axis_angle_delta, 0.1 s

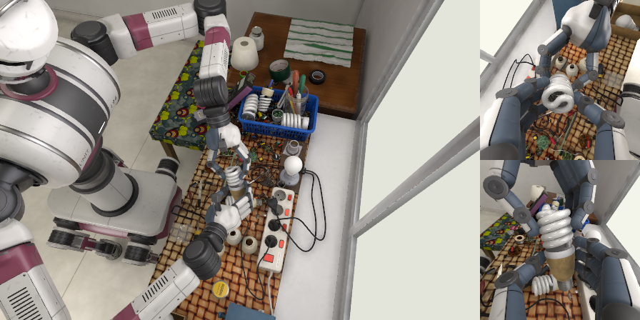R 562 -18 182, 15 93 -34, 96 -5 27, 43, tips 0 -30 145, 23 30 147, 0 30 147, -23 27 146. L 544 14 225, 31 -52 -80, -94 -30 -16, 43, tips 0 29 145, 23 -25 146, 0 -32 147, -23 -23 145. Camera 653 -330 947, -12 47 -88, 98 20 -2

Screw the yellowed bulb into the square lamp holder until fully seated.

right position: 0.0 0.0 0.0; rotation: -0.25 -0.82 0.51 0.1; gripper: 5.5; thumb: 0.0 -0.8 0.0; index: 0.0 0.7 0.0; middle: 0.0 0.7 0.0; ring: 0.0 0.8 0.0
left position: 0.0 0.0 0.0; rotation: -0.18 -0.94 -0.30 0.1; gripper: 2.9; thumb: 0.0 -0.9 -0.2; index: 0.0 0.3 -0.1; middle: 0.0 1.0 -0.2; ring: 0.0 0.0 0.0
